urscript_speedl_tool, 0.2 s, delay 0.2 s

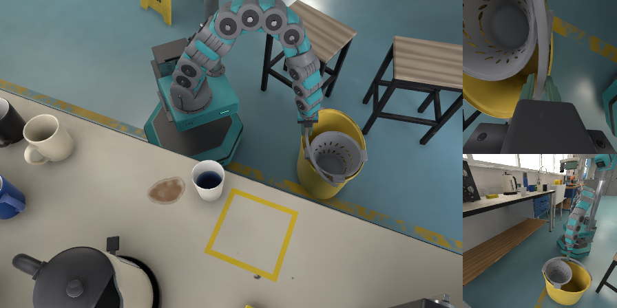R 319 1239 807, 15 99 0, -99 15 5, 18. Camera 1549, 0 87 49, 100 0 0

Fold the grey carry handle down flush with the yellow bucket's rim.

speedl(in_tool([-0.001, 0.019, 0.030, 0.02, 0.01, 0.00]), a=5)
rq_move(92)
